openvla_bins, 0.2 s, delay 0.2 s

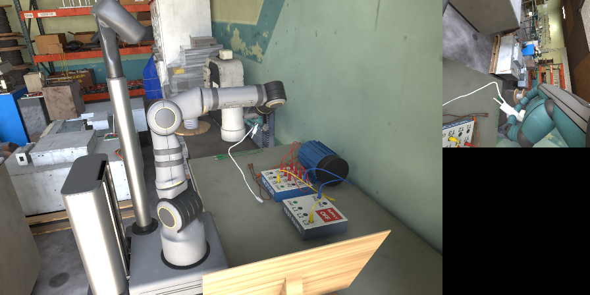R 125 -69 1070, 36 53 77, -80 -26 55, 1, tips 17 28 90, 16 46 91, 5 38 53. Base. Camera 764, -6 -91 -41

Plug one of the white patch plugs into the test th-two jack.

164 150 140 135 129 122 0 128 128 128 128 128 128 128 128 128 128 128 128
